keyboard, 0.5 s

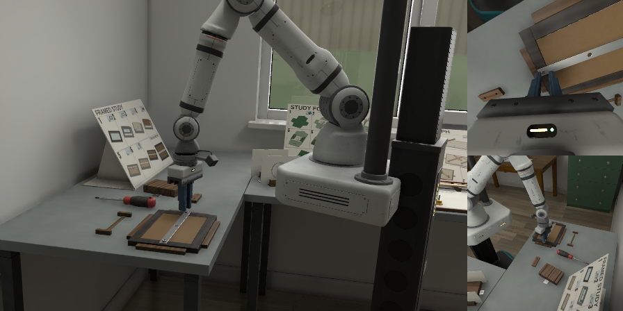R -118 410 1145, 0 100 0, -45 0 -89, 15. Base. Camera 450, 1 22 98, 100 -5 0

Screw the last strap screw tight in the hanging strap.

> a21 s20 q44
